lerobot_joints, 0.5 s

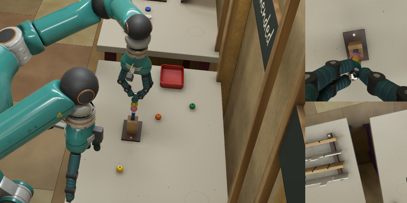R joints 166 73 -98 77 122 -115 -50, 498 -263 307, 0 0 -100, 0 100 0, 126, tips 0 -75 146, 12 74 147, -12 74 147. L joints 133 69 -69 96 -70 106 -122, 511 176 164, 1 0 -100, -100 6 -1, 5, tips 0 11 145, 12 -9 146, -12 -14 147. Torso joints 311. Base. Camera 741 -940 1150, -11 74 -66, 97 22 8
{"right_j1.pos": 165.9, "right_j2.pos": 73.5, "right_j3.pos": -97.9, "right_j4.pos": 76.6, "right_j5.pos": 122.5, "right_j6.pos": -115.1, "right_j7.pos": -49.8, "right_grip.pos": 100, "right_thumb_x.pos": 0.0, "right_thumb_y.pos": -74.9, "right_thumb_z.pos": 145.6, "right_index_x.pos": 11.5, "right_index_y.pos": 73.6, "right_index_z.pos": 146.7, "right_middle_x.pos": -11.5, "right_middle_y.pos": 73.6, "right_middle_z.pos": 146.7, "left_j1.pos": 133.3, "left_j2.pos": 69.0, "left_j3.pos": -69.1, "left_j4.pos": 96.2, "left_j5.pos": -69.9, "left_j6.pos": 106.1, "left_j7.pos": -122.4, "left_grip.pos": 4, "left_thumb_x.pos": 0.0, "left_thumb_y.pos": 11.2, "left_thumb_z.pos": 145.5, "left_index_x.pos": 11.5, "left_index_y.pos": -9.0, "left_index_z.pos": 146.3, "left_middle_x.pos": -11.5, "left_middle_y.pos": -13.6, "left_middle_z.pos": 146.7, "t1.pos": 310.9, "forward.pos": 0.0, "left.pos": 0.0, "turn_left.pos": 0.0}

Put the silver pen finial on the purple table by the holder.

{"right_j1.pos": 165.8, "right_j2.pos": 73.5, "right_j3.pos": -97.9, "right_j4.pos": 76.7, "right_j5.pos": 122.5, "right_j6.pos": -115.0, "right_j7.pos": -49.8, "right_grip.pos": 100, "right_thumb_x.pos": 0.0, "right_thumb_y.pos": -74.9, "right_thumb_z.pos": 145.6, "right_index_x.pos": 11.5, "right_index_y.pos": 73.6, "right_index_z.pos": 146.8, "right_middle_x.pos": -11.5, "right_middle_y.pos": 73.6, "right_middle_z.pos": 146.8, "left_j1.pos": 138.0, "left_j2.pos": 69.5, "left_j3.pos": -75.8, "left_j4.pos": 95.9, "left_j5.pos": -67.7, "left_j6.pos": 103.1, "left_j7.pos": -61.3, "left_grip.pos": 0, "left_thumb_x.pos": 0.0, "left_thumb_y.pos": 1.7, "left_thumb_z.pos": 142.0, "left_index_x.pos": 11.5, "left_index_y.pos": -3.4, "left_index_z.pos": 144.3, "left_middle_x.pos": -11.5, "left_middle_y.pos": -5.4, "left_middle_z.pos": 144.2, "t1.pos": 311.3, "forward.pos": 0.0, "left.pos": 0.0, "turn_left.pos": 0.0}
